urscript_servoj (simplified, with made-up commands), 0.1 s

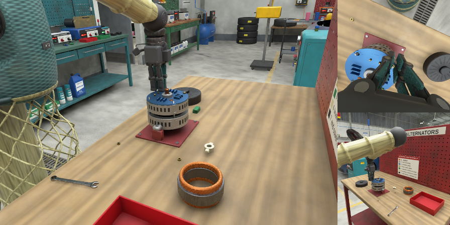R joints 114 40 57 113 -79 -68 -98, 680 -141 150, 0 0 -100, 29 96 0, 9. Torso joints 700. Camera 802 -954 424, -10 90 -42, 100 9 -4
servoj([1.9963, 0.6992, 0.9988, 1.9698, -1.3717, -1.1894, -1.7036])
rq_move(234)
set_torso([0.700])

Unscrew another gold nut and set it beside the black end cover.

servoj([1.9905, 0.7036, 1.0063, 1.9717, -1.3765, -1.1943, -1.8129])
rq_move(240)
